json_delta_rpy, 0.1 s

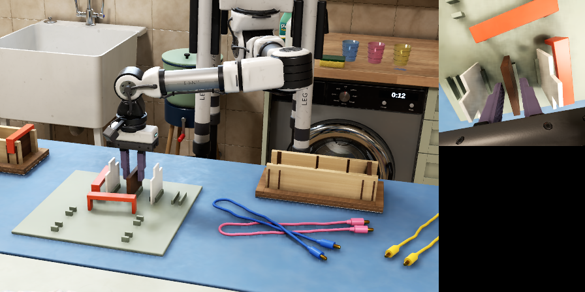R 649 -255 62, 0 0 -100, -13 -99 0, 25. Base. Camera 1984 64 721, -92 -8 -39, -10 99 2

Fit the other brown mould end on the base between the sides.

{"arm": {"grip": 0.00}}
